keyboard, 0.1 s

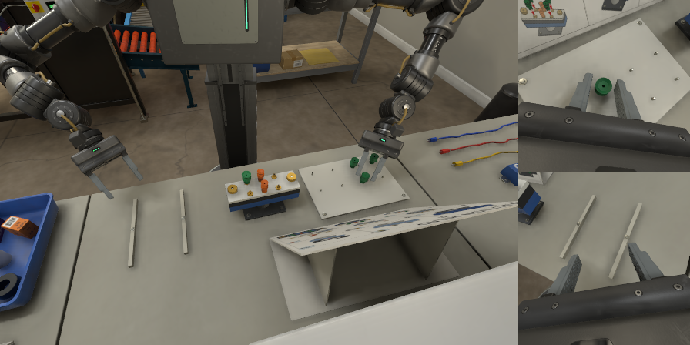R -350 515 389, 56 65 -52, -69 1 -73, 72. L 323 568 471, -37 68 -64, -86 0 50, 34. Camera 1429, 0 76 64, 100 0 0

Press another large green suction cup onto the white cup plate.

L> x34
